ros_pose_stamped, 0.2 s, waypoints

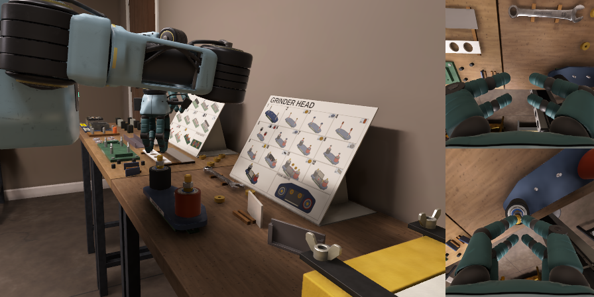R 319 97 146, 1 0 -100, -51 -86 0, 5, tips 18 -11 130, 19 10 130, -19 10 130, -19 -10 130. L 425 263 204, 0 -1 -100, 2 -100 1, 24, tips 19 20 109, 19 -20 109, -19 -19 109, -19 20 109. Base. Camera 62 -745 334, 46 86 -21, 88 -47 3
right_pose: {position: {x: 0.3192, y: 0.0972, z: 0.1458}, orientation: {x: -0.964, y: 0.265, z: -0.005, w: 0.001}}
right_gripper: {position: 0.0051}
right_thumb: {thumb_x: 0.0183, thumb_y: -0.0110, thumb_z: 0.1305}
right_index: {index_x: 0.0186, index_y: 0.0103, index_z: 0.1304}
right_middle: {middle_x: -0.0186, middle_y: 0.0104, middle_z: 0.1304}
right_ring: {ring_x: -0.0186, ring_y: -0.0096, ring_z: 0.1304}
left_pose: {position: {x: 0.4247, y: 0.2626, z: 0.2042}, orientation: {x: 1.000, y: 0.008, z: -0.001, w: 0.004}}
left_gripper: {position: 0.0237}
left_thumb: {thumb_x: 0.0186, thumb_y: 0.0199, thumb_z: 0.1092}
left_index: {index_x: 0.0186, index_y: -0.0200, index_z: 0.1094}
left_middle: {middle_x: -0.0186, middle_y: -0.0195, middle_z: 0.1091}
left_ring: {ring_x: -0.0186, ring_y: 0.0195, ring_z: 0.1093}
base: {forward: 0.0000, left: 0.0000, turn_left: 0.000}

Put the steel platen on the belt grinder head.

right_pose: {position: {x: 0.3402, y: 0.0449, z: 0.1514}, orientation: {x: -0.952, y: 0.307, z: -0.002, w: 0.004}}
right_gripper: {position: 0.0216}
right_thumb: {thumb_x: 0.0183, thumb_y: -0.0189, thumb_z: 0.1313}
right_index: {index_x: 0.0186, index_y: 0.0193, index_z: 0.1314}
right_middle: {middle_x: -0.0186, middle_y: 0.0186, middle_z: 0.1312}
right_ring: {ring_x: -0.0186, ring_y: -0.0195, ring_z: 0.1315}
left_pose: {position: {x: 0.4228, y: 0.2615, z: 0.2054}, orientation: {x: 1.000, y: 0.008, z: 0.000, w: 0.003}}
left_gripper: {position: 0.0239}
left_thumb: {thumb_x: 0.0186, thumb_y: 0.0201, thumb_z: 0.1092}
left_index: {index_x: 0.0186, index_y: -0.0202, index_z: 0.1093}
left_middle: {middle_x: -0.0186, middle_y: -0.0194, middle_z: 0.1092}
left_ring: {ring_x: -0.0186, ring_y: 0.0195, ring_z: 0.1094}
